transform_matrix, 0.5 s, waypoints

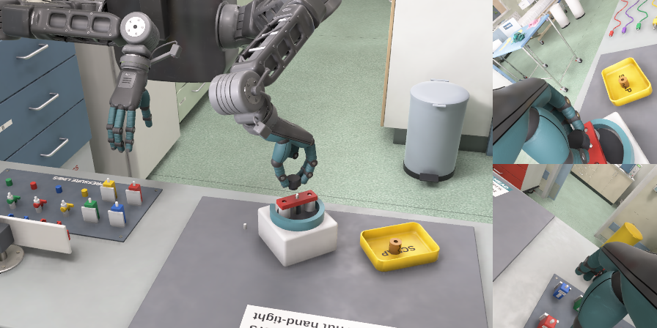R 451 89 177, 0 0 -100, 100 0 0, 96, tips 15 -12 123, 21 106 124, 4 106 125, -13 107 122. L 545 457 169, 0 0 -100, 70 -72 0, 22, tips 15 -28 124, 23 -64 125, 6 -65 125, -10 -43 56. Camera 1470 642 753, -83 -25 -50, -27 96 -3
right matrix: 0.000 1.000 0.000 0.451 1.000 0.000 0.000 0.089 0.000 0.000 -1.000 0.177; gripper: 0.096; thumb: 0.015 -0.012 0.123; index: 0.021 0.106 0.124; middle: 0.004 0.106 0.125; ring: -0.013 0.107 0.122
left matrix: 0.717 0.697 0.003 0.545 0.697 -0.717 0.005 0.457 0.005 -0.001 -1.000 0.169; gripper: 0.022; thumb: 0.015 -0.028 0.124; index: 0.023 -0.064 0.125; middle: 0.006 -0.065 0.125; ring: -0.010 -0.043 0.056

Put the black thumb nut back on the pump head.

left matrix: 0.611 0.792 0.001 0.538 0.791 -0.611 0.008 0.463 0.007 -0.004 -1.000 0.162; gripper: 0.007; thumb: 0.016 -0.047 0.119; index: 0.022 -0.055 0.123; middle: 0.006 -0.055 0.122
